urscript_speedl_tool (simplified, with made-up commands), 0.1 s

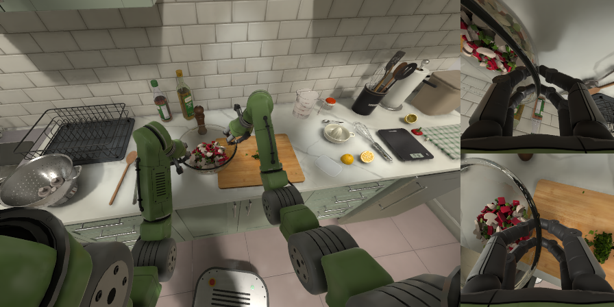R 8 554 520, -34 90 27, 89 21 41, 0, tips 18 -8 146, 18 7 146, -18 8 146, -18 -6 146. L -201 555 426, 1 89 46, -89 21 -40, 0, tips 18 7 145, 18 -7 146, -18 -8 145, -18 6 146. Camera 1618, 0 78 62, 100 0 0

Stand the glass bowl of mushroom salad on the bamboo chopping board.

right: speedl(in_tool([-0.101, 0.193, -0.076, 0.00, 0.00, 0.00]), a=5)
right: rq_move(255)
right: set_thumb([0.000, 0.000, 0.000])
right: set_index([0.000, 0.000, 0.000])
right: set_middle([0.000, 0.000, 0.000])
right: set_ring([0.000, 0.000, 0.000])
left: speedl(in_tool([0.122, -0.196, -0.002, 0.07, 0.03, 0.05]), a=5)
left: rq_move(255)
left: set_thumb([0.000, 0.000, 0.000])
left: set_index([0.000, 0.000, 0.000])
left: set_middle([0.000, 0.000, 0.000])
left: set_ring([0.000, 0.000, 0.000])
